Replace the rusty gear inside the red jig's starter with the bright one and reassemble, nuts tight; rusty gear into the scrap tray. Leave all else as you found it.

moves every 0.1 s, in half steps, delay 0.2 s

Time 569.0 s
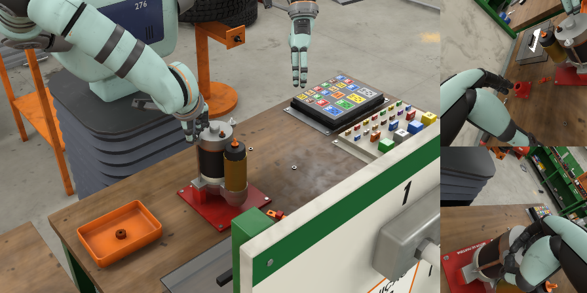C537 R485661459500600500554500584001t515529590i515547591m505537556e417570445 L539643495500600500502500600080t513510603i518411604m503410605e551584590

R498498500500606500500
R498498500500606500500m500501498
R498498500500604500500
R498498500500604500500
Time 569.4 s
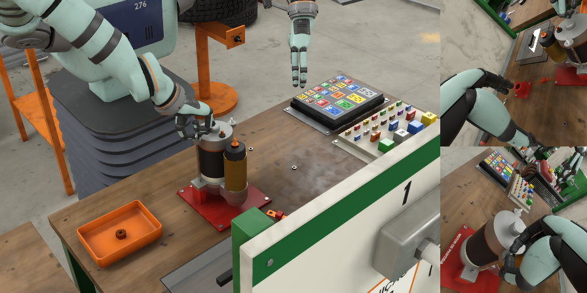C537 R485661459500600500598500521001t515529590i515547591m505537554e414561451 L539643495500600500502500600080t513510603i518411604m503410605e551584590

R498498500500606500500e551482552
R498498500500606500500e550500536
R496498499500604500500e552510528
R496500501500604500500t501508496i502492496
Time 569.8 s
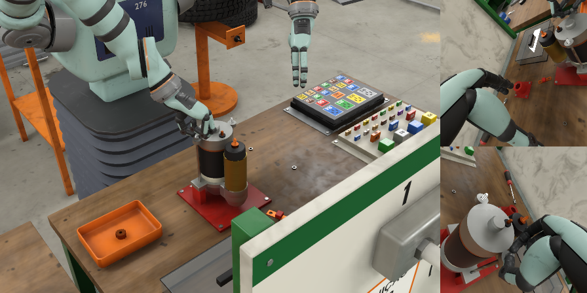C537 R485661459500600500583500445001t515528590i515547591m505538553e423558460 L539643496500600500502500600080t513510603i518411604m503410605e551584590

R496500501500604500500
R495500503500606500500
R497500504500606500500e560520560
R498500502500602500500t500507497
